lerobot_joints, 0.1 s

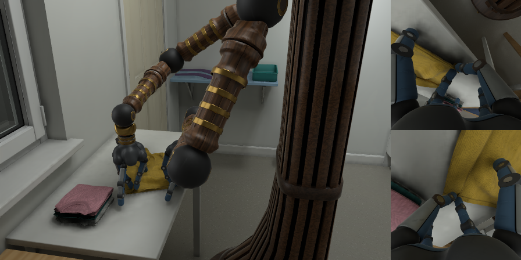R joints 11 57 -104 86 59 -78 -94, 522 111 834, -5 -2 -100, -100 6 5, 0, tips 0 -10 182, 115 0 177, 0 7 183, -116 0 177. L joints 60 39 -137 122 7 -94 86, 378 56 825, 30 6 -95, -95 -4 -31, 0, tips 0 11 175, 116 0 177, 3 -8 172, -115 0 177. Torso joints 510. Base. Camera 85 1178 1521, 17 -91 -38, -98 -18 -1
{"right_j1.pos": 11.1, "right_j2.pos": 57.0, "right_j3.pos": -103.7, "right_j4.pos": 86.4, "right_j5.pos": 59.4, "right_j6.pos": -78.2, "right_j7.pos": -93.9, "right_grip.pos": 0, "right_thumb_x.pos": 0.0, "right_thumb_y.pos": -10.4, "right_thumb_z.pos": 181.9, "right_index_x.pos": 115.3, "right_index_y.pos": 0.1, "right_index_z.pos": 177.0, "right_middle_x.pos": 0.0, "right_middle_y.pos": 7.5, "right_middle_z.pos": 182.7, "right_ring_x.pos": -115.9, "right_ring_y.pos": 0.1, "right_ring_z.pos": 176.6, "left_j1.pos": 60.1, "left_j2.pos": 38.6, "left_j3.pos": -136.8, "left_j4.pos": 122.3, "left_j5.pos": 7.2, "left_j6.pos": -93.6, "left_j7.pos": 86.5, "left_grip.pos": 0, "left_thumb_x.pos": 0.0, "left_thumb_y.pos": 10.9, "left_thumb_z.pos": 174.5, "left_index_x.pos": 115.6, "left_index_y.pos": 0.1, "left_index_z.pos": 176.9, "left_middle_x.pos": 2.5, "left_middle_y.pos": -7.7, "left_middle_z.pos": 172.4, "left_ring_x.pos": -114.7, "left_ring_y.pos": 0.0, "left_ring_z.pos": 177.0, "t1.pos": 509.6, "forward.pos": 0.0, "left.pos": 0.0, "turn_left.pos": 0.0}

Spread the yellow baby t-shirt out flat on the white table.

{"right_j1.pos": 10.7, "right_j2.pos": 56.9, "right_j3.pos": -103.5, "right_j4.pos": 86.1, "right_j5.pos": 59.3, "right_j6.pos": -78.2, "right_j7.pos": -93.7, "right_grip.pos": 0, "right_thumb_x.pos": 0.0, "right_thumb_y.pos": 22.3, "right_thumb_z.pos": 158.9, "right_index_x.pos": 115.9, "right_index_y.pos": 0.0, "right_index_z.pos": 177.3, "right_middle_x.pos": 0.0, "right_middle_y.pos": -39.0, "right_middle_z.pos": 148.9, "right_ring_x.pos": -115.5, "right_ring_y.pos": 0.1, "right_ring_z.pos": 176.7, "left_j1.pos": 61.3, "left_j2.pos": 39.0, "left_j3.pos": -137.4, "left_j4.pos": 122.6, "left_j5.pos": 7.5, "left_j6.pos": -92.7, "left_j7.pos": 87.3, "left_grip.pos": 0, "left_thumb_x.pos": 0.0, "left_thumb_y.pos": -4.0, "left_thumb_z.pos": 164.5, "left_index_x.pos": 115.9, "left_index_y.pos": 0.3, "left_index_z.pos": 176.7, "left_middle_x.pos": 0.5, "left_middle_y.pos": 12.8, "left_middle_z.pos": 157.4, "left_ring_x.pos": -115.6, "left_ring_y.pos": 0.0, "left_ring_z.pos": 176.6, "t1.pos": 509.6, "forward.pos": 0.1, "left.pos": 0.0, "turn_left.pos": 0.0}
